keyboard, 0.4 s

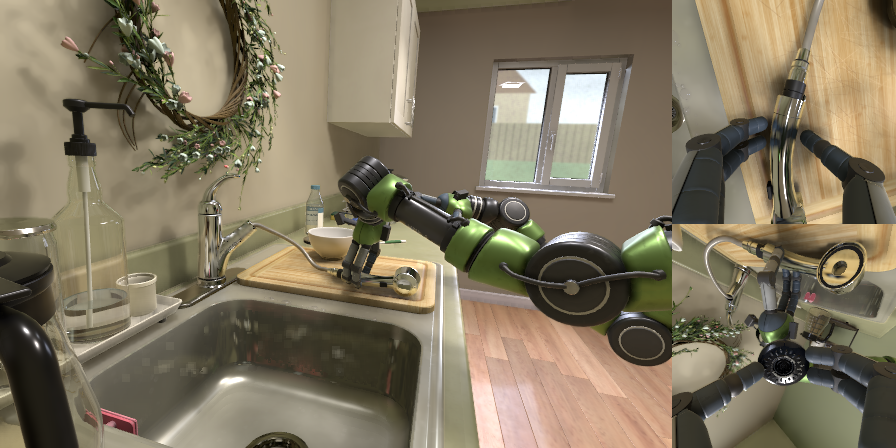R 188 118 750, -85 14 -50, 51 45 -74, 39, tips 0 -28 128, 12 29 131, -12 29 131. L 64 250 727, -12 97 20, 54 -10 84, 36, tips 0 26 145, 12 -26 146, -12 -27 146. Camera 468, 1 18 98, 100 -4 0

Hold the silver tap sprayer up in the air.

R> x15 L> x4 thumb 0 3 3 index 0 0 1 middle 0 0 1
